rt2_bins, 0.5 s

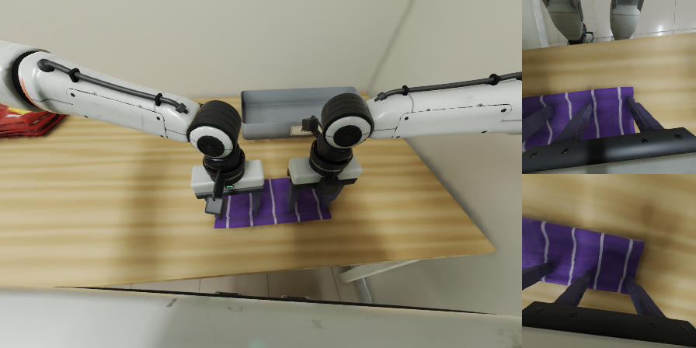R 366 -107 17, -1 0 -100, 18 -98 0, 81. L 339 74 17, 0 -1 -100, -18 98 -1, 81. Base. Head 3 53. Camera 144 4 434, 60 3 -80, 5 -100 0

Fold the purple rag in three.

0 128 128 128 128 128 128 32 128 128 128 128 128 128 32 128 128 128 128 128
